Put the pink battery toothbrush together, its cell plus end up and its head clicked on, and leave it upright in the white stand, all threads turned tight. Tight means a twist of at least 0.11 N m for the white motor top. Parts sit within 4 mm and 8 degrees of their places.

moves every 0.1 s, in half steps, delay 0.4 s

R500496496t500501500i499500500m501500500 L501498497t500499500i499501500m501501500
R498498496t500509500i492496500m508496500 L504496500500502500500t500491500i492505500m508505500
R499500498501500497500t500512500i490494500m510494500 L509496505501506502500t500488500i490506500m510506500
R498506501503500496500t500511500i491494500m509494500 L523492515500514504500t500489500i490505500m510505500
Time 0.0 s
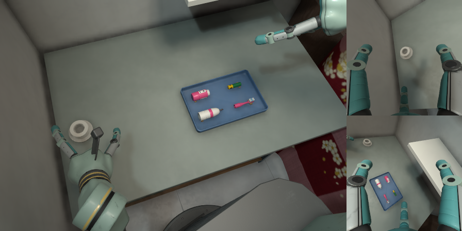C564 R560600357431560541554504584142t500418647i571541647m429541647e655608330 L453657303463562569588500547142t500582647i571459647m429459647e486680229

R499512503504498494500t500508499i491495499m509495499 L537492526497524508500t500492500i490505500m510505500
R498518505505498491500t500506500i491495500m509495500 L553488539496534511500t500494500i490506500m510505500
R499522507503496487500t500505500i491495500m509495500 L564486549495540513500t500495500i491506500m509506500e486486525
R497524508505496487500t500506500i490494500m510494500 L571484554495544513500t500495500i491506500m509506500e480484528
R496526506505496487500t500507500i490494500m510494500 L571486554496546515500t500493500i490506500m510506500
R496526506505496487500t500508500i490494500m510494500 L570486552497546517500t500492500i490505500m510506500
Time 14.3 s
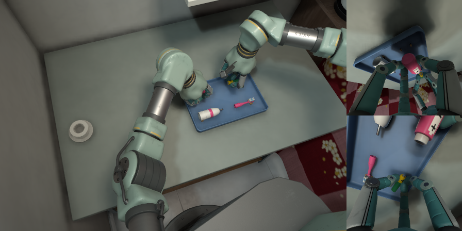C564 R557686374491600499478499598006t500480646i505504645m494503645e625618343 L532685357544588518459502591016t500536646i506497645m495497646e487639278

R470434497495540529500 L504458489502474468500
R466430499495540529500 L500458487502472468500
R463428498494540528500 L500458487502472468500
R461426497492542529500 L499458485501472466500
R461424497492542529500 L499456485501472466500
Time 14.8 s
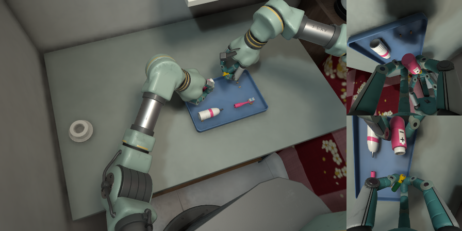C564 R551674374470596501507501600006t500480646i505504645m494503645e631618341 L533676356558577529444512582016t500536646i506497645m495497646e481646272

R458422496492540529500 L496456484501472466500
R458420496492540529500 L496454484502472468500
R455420495492540529500 L494452483501474466500
R454420494492540529500e484512504 L493452481501474466500
R454420492492540529500 L490450480503474465500
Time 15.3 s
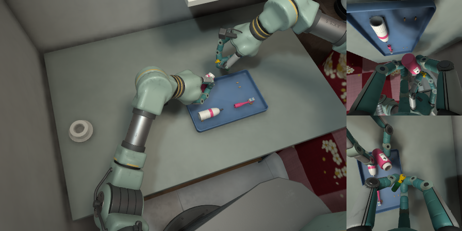C564 R543659375453588508535510593006t500480646i505504645m494503645e633618340 L533668354567562542433526569016t500536646i506497645m495497646e477654264

R454422487490540529500 L489448478503472465500e512542461
R456424484491538531500 L488444479505472464500
R460426482491538531500 L484440477506474462500
R463434476494536532500 L481436476507474461500
R468442471494536532500 L479434475507476461500
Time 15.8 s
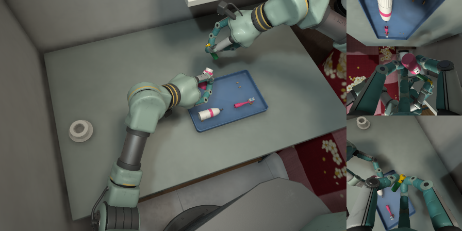C564 R532641374439576520558527577006t500480646i505504645m494503645e631620341 L532656351570542557429544555016t500536646i506497645m495497646e476661256

R475456468495530529500 L480438477509478464500
R484468468495524527500 L481444480510482471500
R490482471496516520500 L487458487507488479500e522516485
R496492478499510512500 L491472491
hold
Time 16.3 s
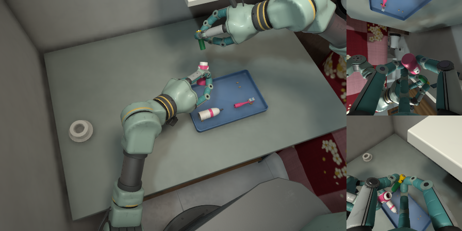C564 R525629370430563533567544559006t500480646i505504645m494503645e628623341 L528643347567521571434560545016t500536646i506497645m495497646e479669247

R499496494501502502500 L498494496501500497500
hold
hold
hold
R501498493
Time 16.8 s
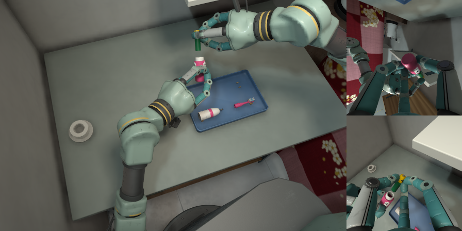C564 R524627367427558536567550555006t500480646i505504645m494503645e628626340 L526639346565514574437564544016t500536646i506497645m495497646e482671245

R502500490
R502504486
R503506483503502501500
R505508482
R504508480
R502508481
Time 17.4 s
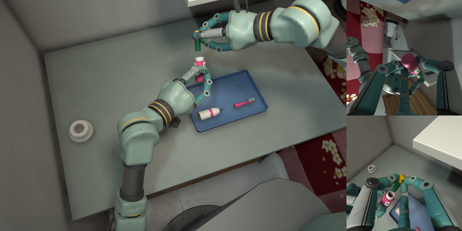C564 R524627366427558536567550555006t500480646i505504645m494503645e629626340 L526639346566514574437564544016t500536646i506497645m495497646e482672245

R501508479
R503514479
R502516477
R503514479
R502508481
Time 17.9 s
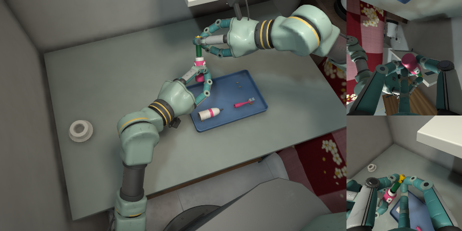C564 R525629363427557538567550555006t500480646i505504645m494503645e630628338 L526639346566514574437564544016t500536646i506497645m495497646e482672245

hold
hold
R498498496
hold
hold
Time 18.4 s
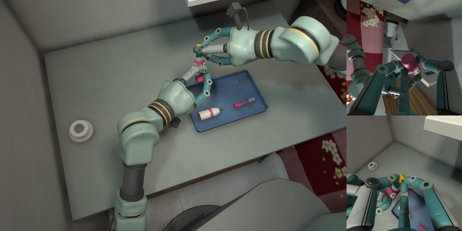C564 R526633360427557538567550555006t500480646i505504645m494503645e631629337 L526639346566514574437564544016t500536646i506497645m495497646e482672245

hold
Rt500498499i500499499m500500499
Rt500493499i505502500m495503501
Rt500495498m495503501
Rt500494498i506503501m494504501
Rt500489501i505503502m493503502
Rt500487502m493503502
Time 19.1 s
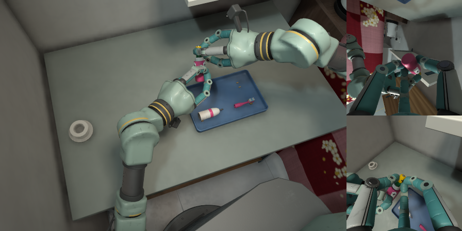C564 R525633360427557538567550555008t500478646i506504645m494504645e631629337 L526639346566514574437564544016t500536646i506497645m495497646e482672245

Rt500486502m492503502
hold
Rm498500500
Rt500498500m503498499
Rm507496498
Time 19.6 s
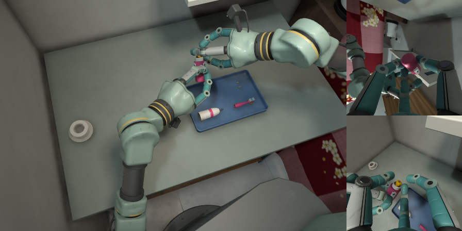C564 R525633360427557538567550555030t500463646i513507647m485509647e631629337 L526639346566514574437564544016t500536646i506497645m495497646e482672245

Rm505497499
Rm503499500
Rm502500500
R501494497
R504490498m500499500
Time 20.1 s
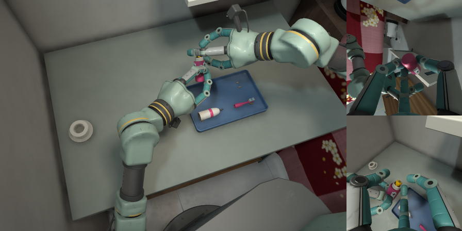C564 R525633360427557538567550555034t500456647i513507647m486508647e631629337 L526639346566514574437564544016t500536646i506497645m495497646e482672245

R509482500502498499500
R515476504501496497500m499500500 L496498497
R520474508504490494500 L495500498
R523478511507482488500t500499500 L489502501
R523488511512474483500 L487506504
